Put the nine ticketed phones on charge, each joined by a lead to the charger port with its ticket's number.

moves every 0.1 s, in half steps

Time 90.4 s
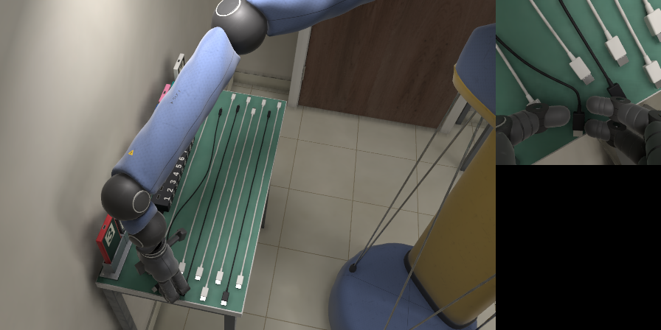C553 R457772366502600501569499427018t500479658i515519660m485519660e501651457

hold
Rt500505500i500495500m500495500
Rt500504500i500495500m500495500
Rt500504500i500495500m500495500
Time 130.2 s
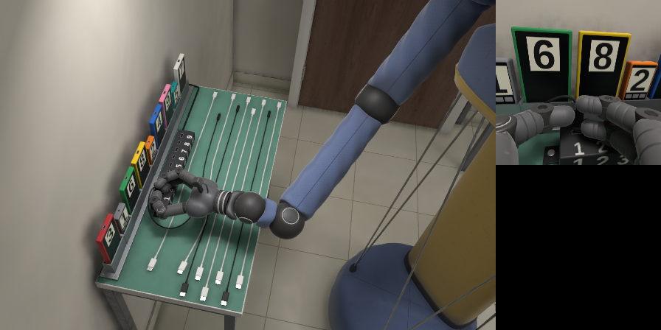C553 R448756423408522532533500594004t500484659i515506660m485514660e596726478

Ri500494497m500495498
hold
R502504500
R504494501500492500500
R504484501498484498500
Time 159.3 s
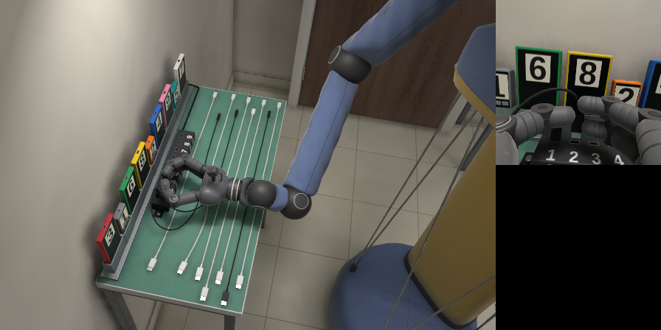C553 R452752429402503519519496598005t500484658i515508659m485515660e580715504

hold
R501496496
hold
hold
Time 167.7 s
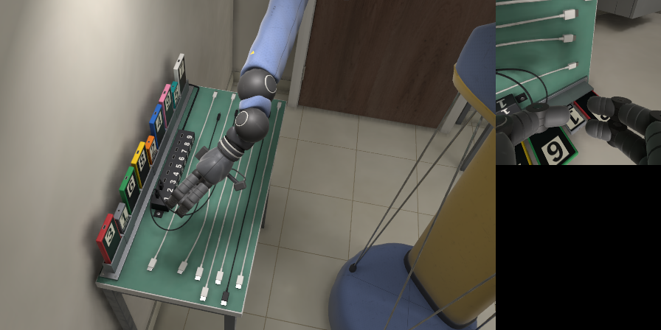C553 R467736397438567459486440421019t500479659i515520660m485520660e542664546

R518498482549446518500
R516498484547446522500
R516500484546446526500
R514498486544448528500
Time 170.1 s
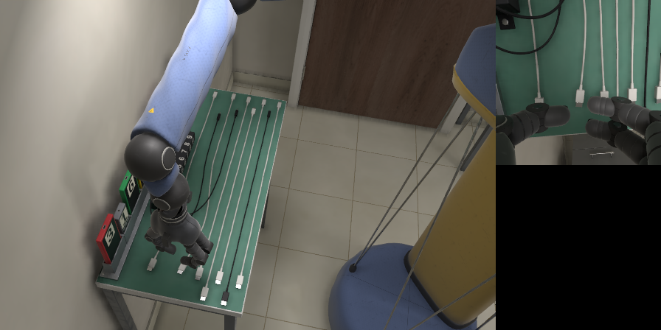C553 R467756377500600499594500467019t500479659i515520660m485520660e497640477

hold
hold
hold
hold
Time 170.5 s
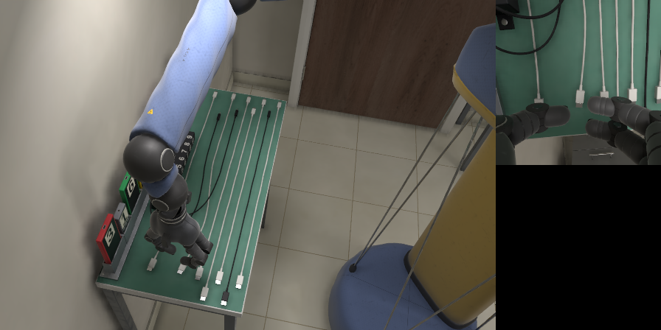C553 R467756377500600499594499467019t500479659i515520660m485520660e497640476

R504506501e497496494
R506516503500502498500e497494492
R507528507499502494500e497494492
R508536511499502494500e501506494
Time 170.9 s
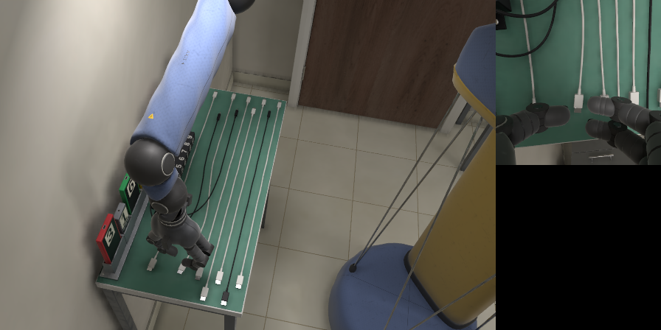C553 R468761378503600499594497466019t500479659i515520660m485520660e496639475

R508544513499502494500
R511542511497502494500
R507536507497502496500
R504526501
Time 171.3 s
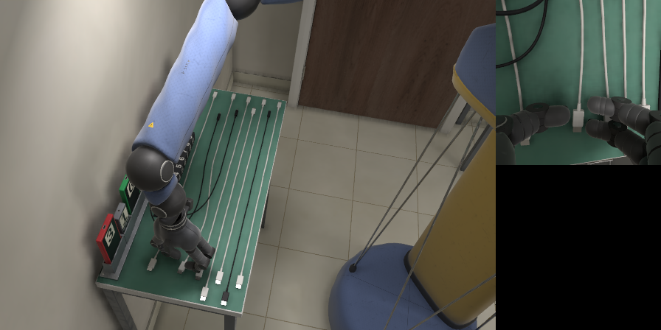C553 R469770380506600498593493465019t500479659i515520660m485520660e498642476

R504518497
R502514500
R502506500
hold
hold
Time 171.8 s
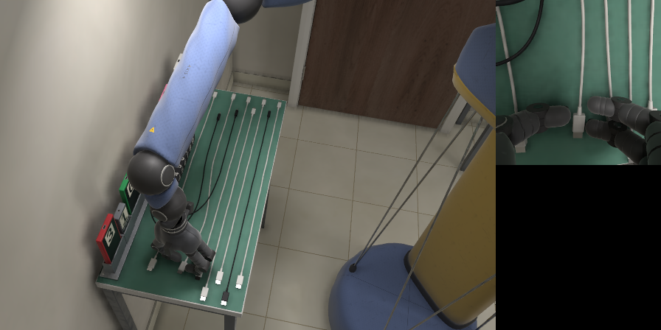C553 R469772380506600498593494465018t500479658i515520660m485520660e498644475

Rt500504501i500495500m500495500
hold
Ri500495500m500495500
Rt500503500i500495500m500495500
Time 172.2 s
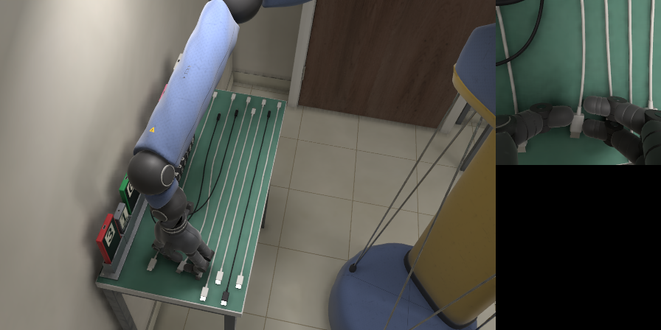C553 R469772380506600498593494465010t500483658i515515660m485515660e498644475

Rt500498500i500495500m500501500
Ri500495500m500501500
Ri500495500
Rt500501500i500500499m500498499
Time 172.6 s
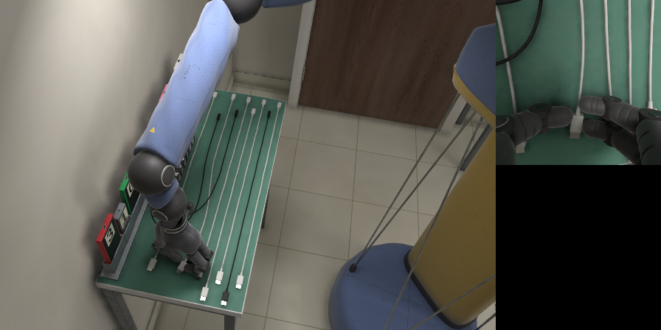C553 R469773380506600498593493465008t500482657i515509660m485516660e498644475

Rt500503499i500499498m500496498
Rt500506499i500498498m500494498
Ri500497498
hold
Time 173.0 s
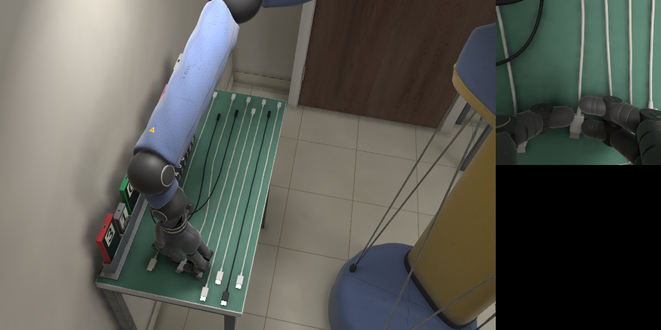C553 R469772380506600498593494465006t500484658i515510659m485514660e498644475

R504494499t500505498i500496498m500495498
R504486499
R502478500
R502474500m500494498
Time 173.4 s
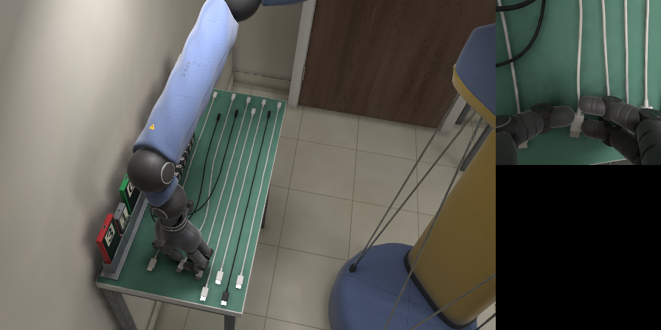C553 R469770380506600498593494465006t500484658i515509659m485514660e498643476

R502474500
R502470500
R502472498
R504478497
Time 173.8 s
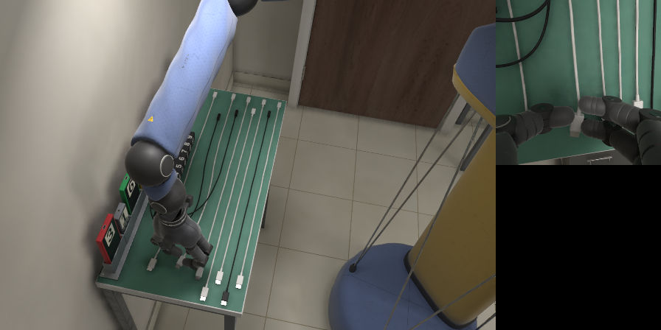C553 R469765380506600498593494465005t500484658i515509659m485514661e497641477

R502486500
R502492500
hold
hold
R503478504
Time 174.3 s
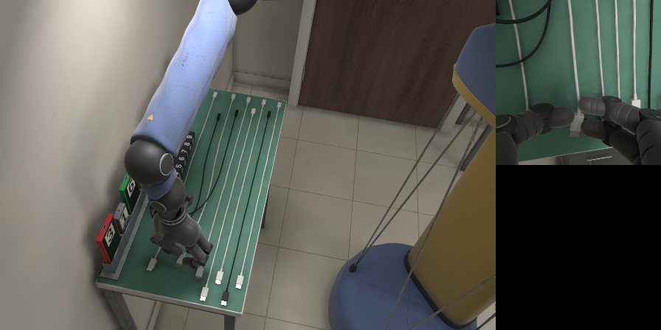C553 R469764380506600498593493465005t500484658i515509659m485514661e497640477

R505458507498500502500
R510442515490500517500
R517440522480500535500
R522440527472502548500
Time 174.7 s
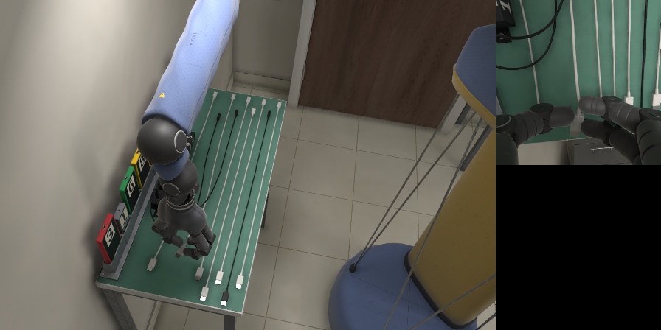C553 R470754383494599491594503465005t500484658i515509659m485514661e498636491

R523444525467502553500e540492652
R523452519466502551500
R520460515470500544500
R518464514473500542500
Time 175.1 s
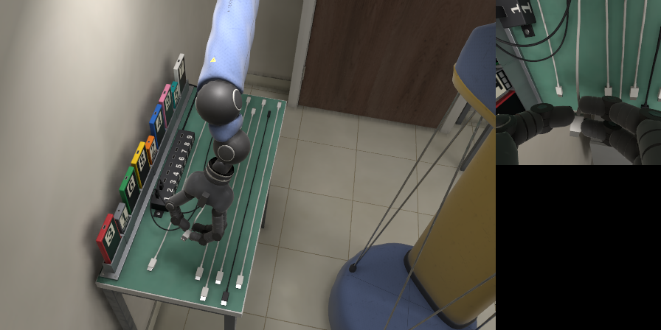C553 R473745386464589473589524461005t500484658i515509659m485514661e506636517

R512470515472508534500e561526599
R508474517469518522500e562532587
R502480518465528509500e558532571
R496488517461540493500
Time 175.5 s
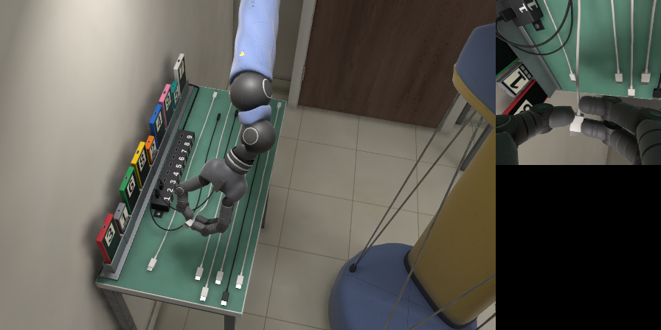C553 R475738390444573462578531445005t500484658i515509659m485514661e517641533

R492494515459548479500
R491498511458550473500
R490498513458550473500
R490496513458552473500
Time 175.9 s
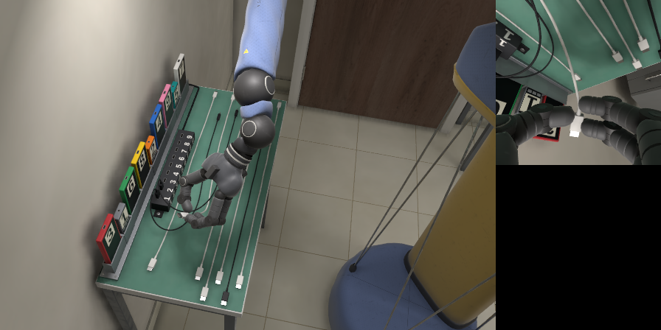C553 R473738392442572461559503419005t500484658i515509659m485514661e523646539

R492494513460550473500e518512518
R494494513458550471500e516508516
R492496513458550473500
R490496513458550475500
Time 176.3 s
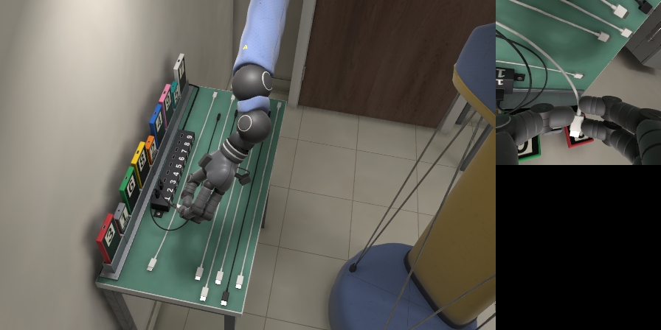C553 R470737396442571460518464409005t500484658i515509659m485514661e527648542

R490496515459550477500
R488494518455550480500
R488496520454550484500e529514522
R488496520454552484500
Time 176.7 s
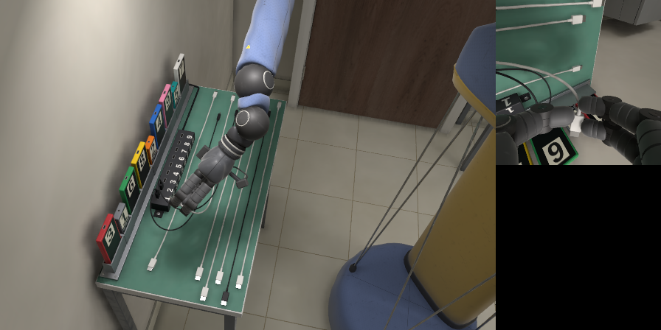C553 R467737400438567460480437425005t500484658i515509659m485514661e533652546

R488496518454552486500
R488496518454550486500
R488496518454552486500
R486494518454552486500
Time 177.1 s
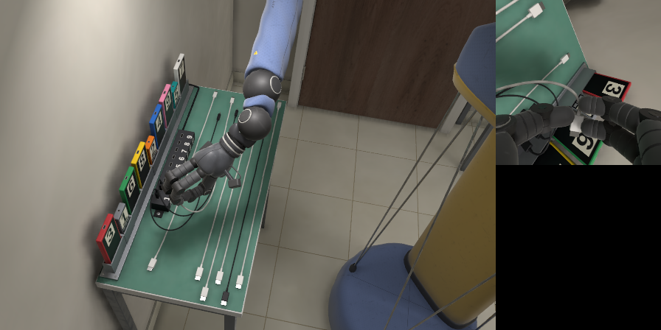C553 R464736404431562463450422463005t500484658i515509659m485514661e539657548

R486496518454552486500e522528501
R486494518454550486500
R491498521452548488500
R496502531449546493500
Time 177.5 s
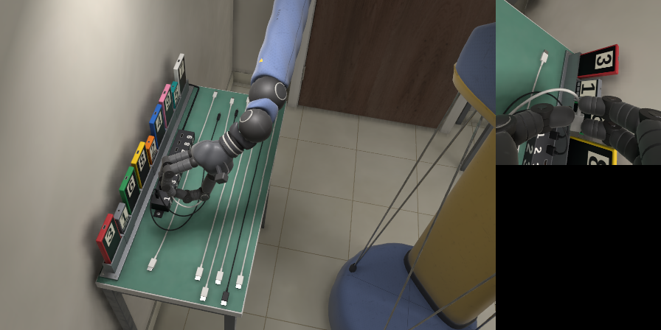C553 R461736408425558469437423512005t500484658i515509659m485514661e544663548

R501506540445544497500
R502510546444542501500e546532512
R504512548442540504500e545536508
R504512546442540504500
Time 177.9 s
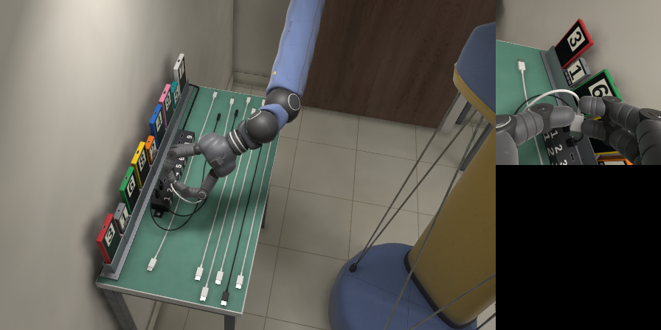C553 R461738417416547471446439558005t500484658i515509659m485514661e553670551

R506512546442542504500
R504510546444542503500
R506512546442540504500e549550486
R506512546442540504500e546548482
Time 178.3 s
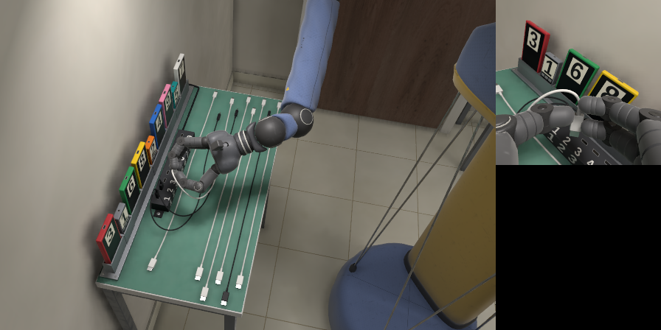C553 R461740427409536479468471590005t500484658i515509659m485514661e563680549

R501514540450540507500e546560466
R491520527468538514500e542578438
R484528516485536524500e536594406
R478536505502534530500
